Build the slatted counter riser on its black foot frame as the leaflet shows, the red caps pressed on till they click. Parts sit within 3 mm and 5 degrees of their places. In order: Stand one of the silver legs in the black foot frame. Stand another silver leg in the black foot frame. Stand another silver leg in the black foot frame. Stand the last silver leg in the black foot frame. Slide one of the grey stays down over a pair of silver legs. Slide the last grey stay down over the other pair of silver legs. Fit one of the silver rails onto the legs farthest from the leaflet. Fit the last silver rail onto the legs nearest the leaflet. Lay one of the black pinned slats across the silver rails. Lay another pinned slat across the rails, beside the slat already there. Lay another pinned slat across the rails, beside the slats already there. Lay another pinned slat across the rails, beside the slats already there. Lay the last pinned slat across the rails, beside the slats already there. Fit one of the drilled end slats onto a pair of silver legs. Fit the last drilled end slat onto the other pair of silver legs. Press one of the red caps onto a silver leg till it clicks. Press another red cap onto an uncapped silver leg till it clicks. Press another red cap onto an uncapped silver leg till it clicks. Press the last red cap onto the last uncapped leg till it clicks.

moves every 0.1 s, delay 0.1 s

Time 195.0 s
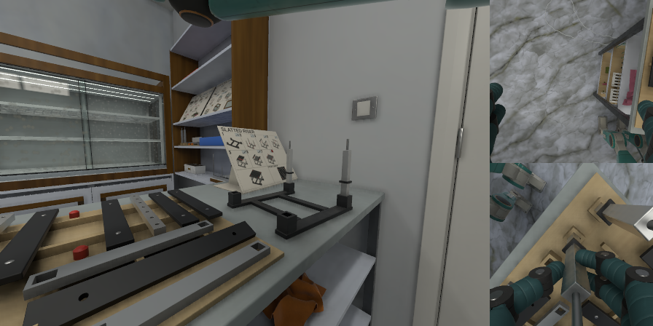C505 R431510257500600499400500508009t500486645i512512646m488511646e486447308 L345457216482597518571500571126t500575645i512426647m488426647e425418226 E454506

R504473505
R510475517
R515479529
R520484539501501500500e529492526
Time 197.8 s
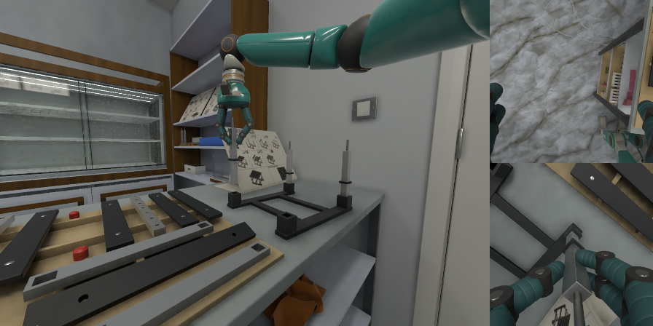C505 R493497373501600501401501517009t500486645i512512646m488511646e558451339 L345457216482597518571500571126t500575645i512426647m488426647e425418226 E454506

R501502502
hold
hold
R500501499500500501500
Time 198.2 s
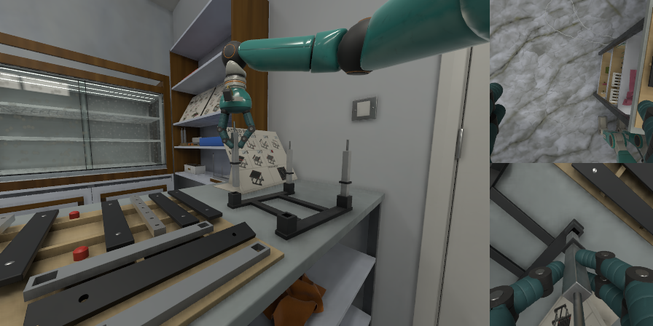C505 R494499375501600501401501517009t500486645i512512646m488511646e558451339 L345457216482597518571500571126t500575645i512426647m488426647e425418226 E454506

R499503500
R499505500500500501500
R499506500
R500505500500499501500
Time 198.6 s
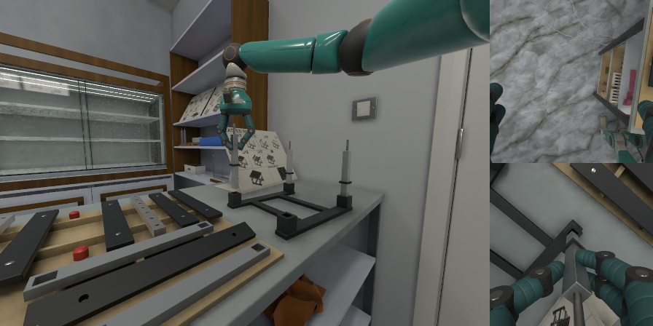C505 R493500375500600501401500517009t500486645i512512646m488511646e559452339 L345457216482597518571500571126t500575645i512426647m488426647e425418226 E454506

R500505500
R500505500
R499506500
R499506500
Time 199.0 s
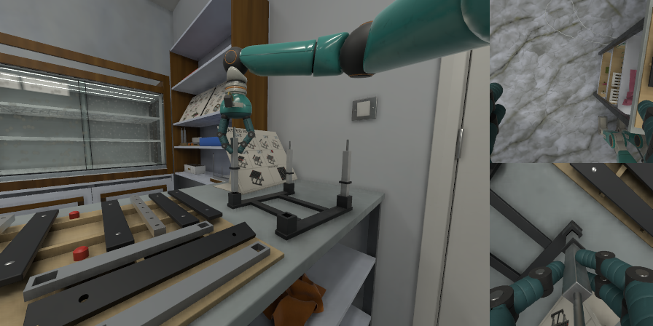C505 R493503375499600501401499516009t500486645i512512646m488511646e560453339 L345457216482597518571500571126t500575645i512426647m488426647e425418226 E454506

R500505500
R500505500
R500506500
R500506499
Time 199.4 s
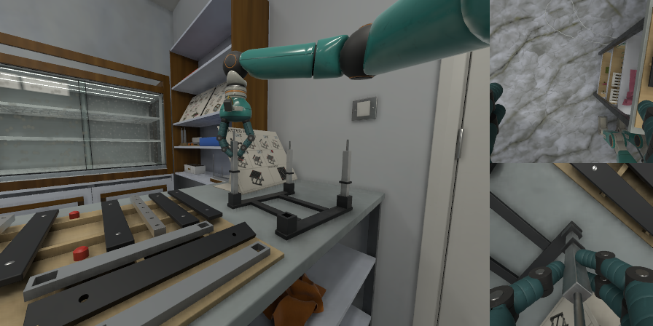C505 R493505375499600501401499516009t500486645i512512646m488511646e560454339 L345457216482597518571500571126t500575645i512426647m488426647e425418226 E454506

R500505500
R500505500
R500505500
R500505500
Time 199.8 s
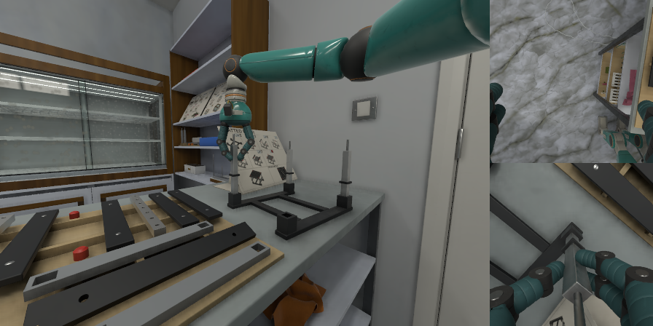C505 R493508374499600501401499516009t500486645i512512646m488511646e560455340 L345457216482597518571500571126t500575645i512426647m488426647e425418226 E454506

R500506500e500499500
R500506500e501497499
R500505500e501501500
R500504500e501501500
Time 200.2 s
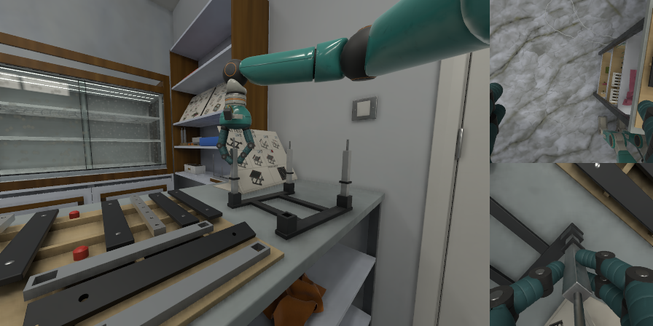C505 R493510375499600501401499516009t500486645i512512646m488511646e560454339 L345457216482597518571500571126t500575645i512426647m488426647e425419226 E454506

R500506500
R500504500
hold
R500500500
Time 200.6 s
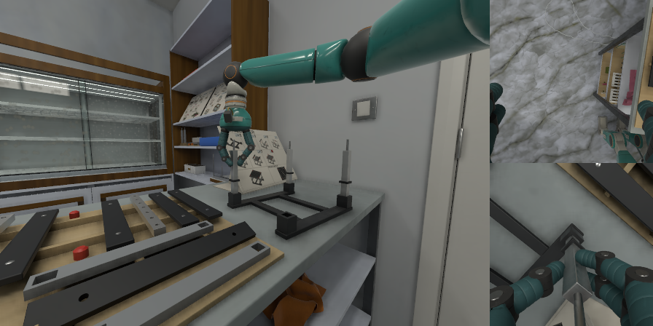C505 R493512375499600501401499516009t500486644i512512646m488511646e561455340 L345457216482597519571500571126t500575645i512426647m488426647e425418226 E454506

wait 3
R500500500
hold
Rt500505499i500496499m500496499
Rt500500499i500499500m500499500
Rt500499500i500502500m500502500
Rt500497500i500503500m500503500
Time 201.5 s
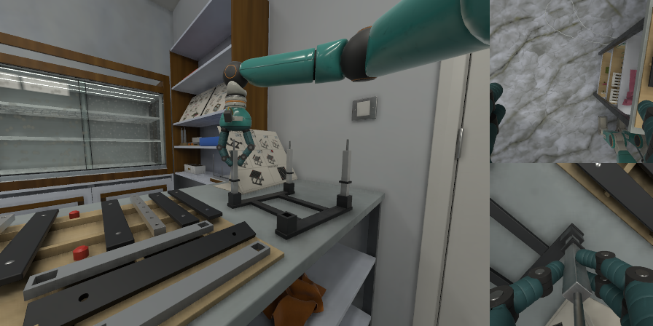C505 R493511375499600501401499516011t500484645i512512646m488512646e561455340 L345457216482597518571500571126t500575645i512426647m488426647e425418226 E454506

Rt500497500i500504500m500504500
Rt500494500i500507500m500508500
hold
Rm500505500
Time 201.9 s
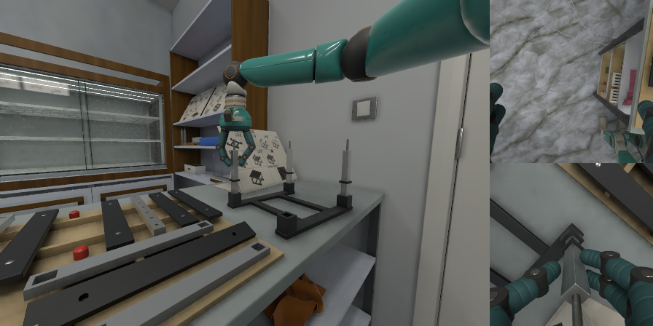C505 R493511375499600501401499516021t500480645i512518646m488517646e561455340 L345457216482597518571500571126t500575645i512426647m488426647e425418226 E454506

hold
Rt500500501
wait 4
R500490500
R500479500
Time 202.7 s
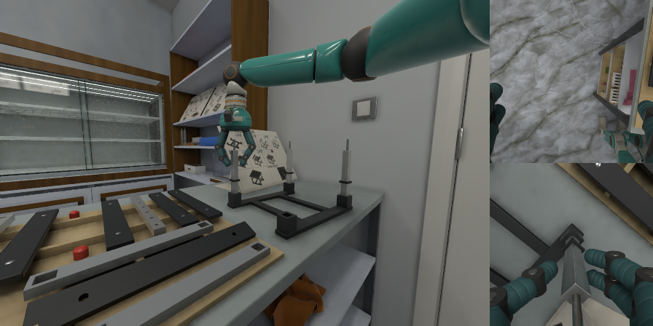C505 R493511375499600501401499516026t500478646i512521646m488521646e561455340 L345457216482597518571500571126t500575645i512426647m488426647e425418226 E454506

R500471500
R500469499499500500500
R497469495
R493472490
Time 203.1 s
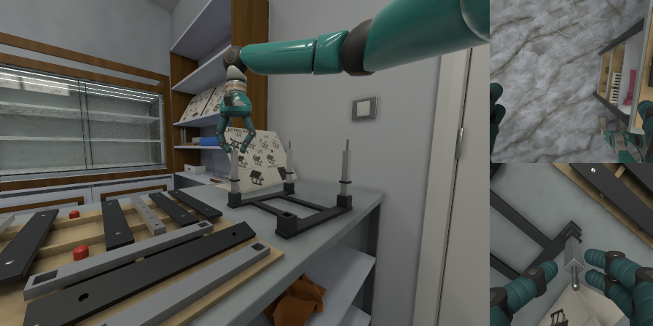C505 R493500375499600501401499516026t500478646i512521646m488521646e559451339 L345457216482597518571500571126t500575645i512426647m488426647e425418226 E454506

R484478480
R474482470500499500500e485490499
R467487465e479490499
R463490463
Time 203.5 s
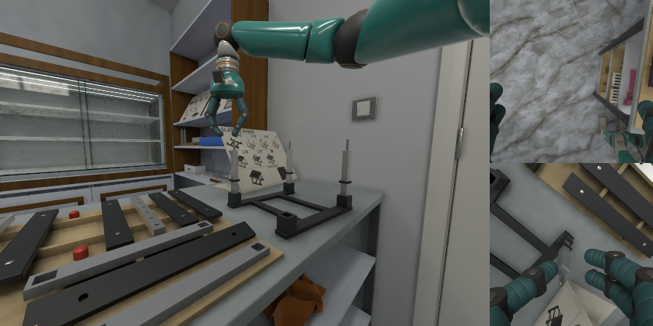C505 R486490366499600501401499516026t500478646i512521646m488521646e555448338 L345457216482597518571500571126t500575645i512426647m488426647e425418226 E454506

R462493463500499499500
R462493463
R462495463
R462496464500499501500e467493493
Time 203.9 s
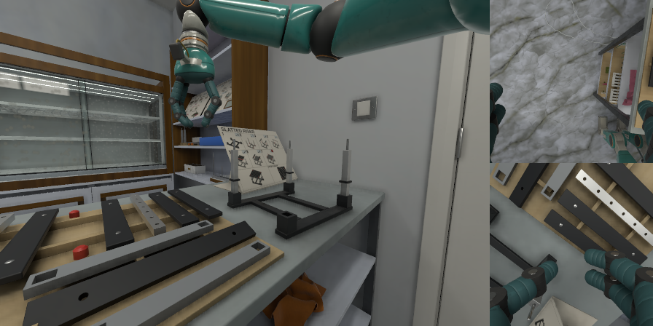C505 R469485350500600501401500514026t500478646i512521646m488521646e541445338 L345457216482597518571500571126t500575645i512426647m488426647e425418226 E454506

R462497463
R462497462499499500500
R463498462
R464498462500499500500
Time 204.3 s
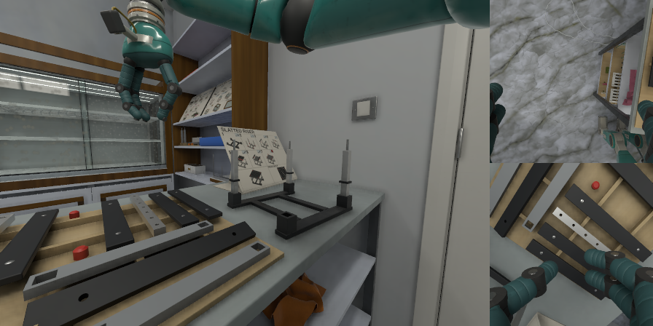C505 R452484333500600500401500513026t500478646i512521646m488521646e526443334 L345457216482597518571500571126t500575645i512426647m488426647e425418226 E454506

R466498460e466494482
R467498458500499501500e465492479
R468500457
R469500457500499500500
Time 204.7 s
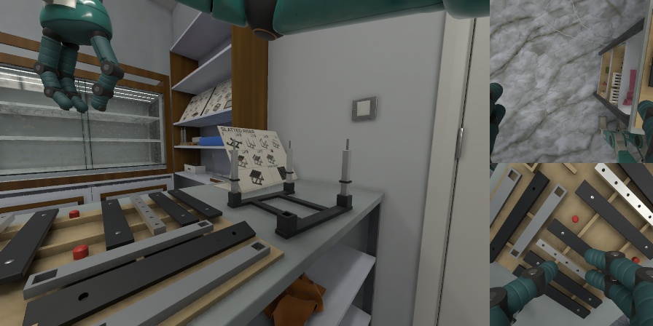C505 R437483316500600500401500512026t500478646i512521646m488521646e509441326 L345457216482597518571500571126t500575645i512426647m488426647e425418226 E454506

R472501456
R474501454500499500500
R478502452e474497472
R481502450500499501500e477497472
